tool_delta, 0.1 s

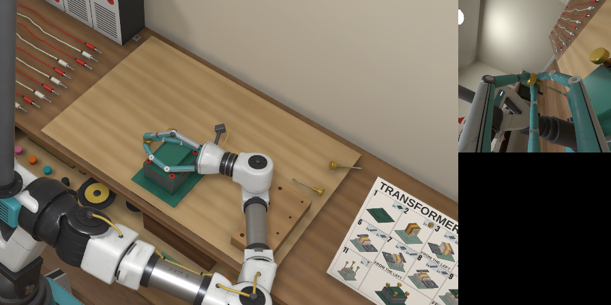R -121 1360 1034, -94 7 34, 6 100 -5, 12, tips 0 -16 199, 10 4 198, -10 4 198. Base. Camera 2343, 5 80 59, 100 -6 0

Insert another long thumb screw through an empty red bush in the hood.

R501501501501500500488t500521493i492488495m508487495 B500500500
